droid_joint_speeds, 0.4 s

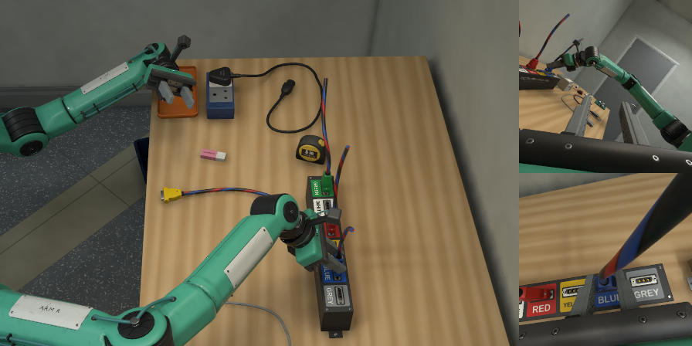R joints 116 58 -121 82 -112 63 -114, 746 -552 118, 53 -37 -76, -57 -82 0, 27. L joints 60 -2 -15 51 -63 90 -42, 712 -41 194, -31 -92 24, -80 38 46, 40. Torso joints 515. Camera 27 -1163 1429, 42 51 -75, 79 -62 2

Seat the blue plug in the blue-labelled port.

[-0.04, 0.00, 0.00, -0.01, -0.02, -0.03, 0.02, 1.00, 0.01, 0.00, 0.00, -0.02, 0.00, 0.00, -0.01, 0.64, -0.001]
